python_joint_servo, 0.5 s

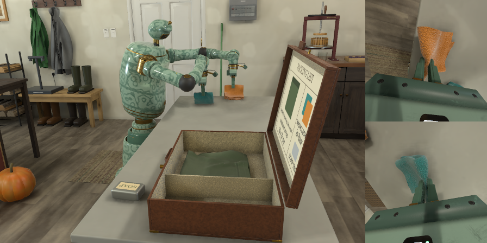R joints 86 35 -69 122 125 -122 -55, 436 -97 82, 1 13 -99, 1 -99 -13, 9. L joints 106 23 -92 69 -117 103 13, 629 129 80, 0 -9 -100, -2 -100 9, 10. Torso joints 208. Base. Camera 592 -2073 546, -14 94 -31, 99 14 -4
right.servo_j([1.507, 0.605, -1.204, 2.121, 2.186, -2.137, -0.961])
right.gripper.move(0.009)
left.servo_j([1.843, 0.400, -1.598, 1.207, -2.047, 1.802, 0.225])
left.gripper.move(0.010)
torso.move(0.208)
base.move(0.000, 0.000, 0.000)

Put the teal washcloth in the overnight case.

right.servo_j([1.799, 0.515, -1.301, 1.987, 2.446, -2.214, -0.736])
right.gripper.move(0.005)
left.servo_j([1.986, 0.395, -1.623, 1.233, -2.054, 1.960, 0.350])
left.gripper.move(0.003)
